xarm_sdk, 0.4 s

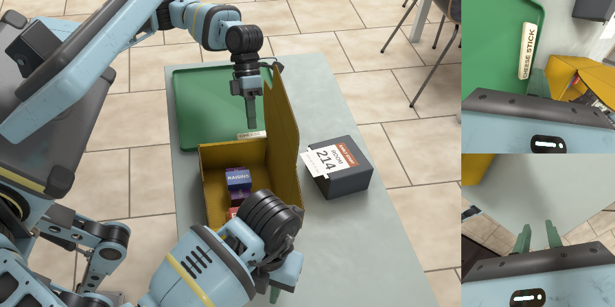R 582 -265 131, 1 0 -100, 96 -29 1, 30. L 536 228 60, 15 -56 -81, 22 -79 58, 0. Base. Camera 566 -680 916, -6 68 -73, 100 9 0
right.set_servo_cartesian([582.4, -264.9, 131.3, 179.6, -0.4, 73.2])
right.set_gripper_position(235)
left.set_servo_cartesian([536.2, 228.3, 60.2, 144.6, 0.3, 15.2])
left.set_gripper_position(0)
base.move(0.0, 0.0, 0.0)

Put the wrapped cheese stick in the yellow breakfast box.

right.set_servo_cartesian([583.0, -265.2, 130.6, 179.6, -0.4, 73.2])
left.set_servo_cartesian([553.3, 218.6, 31.8, 144.6, 0.5, 16.0])
base.move(0.0, -0.1, 0.0)
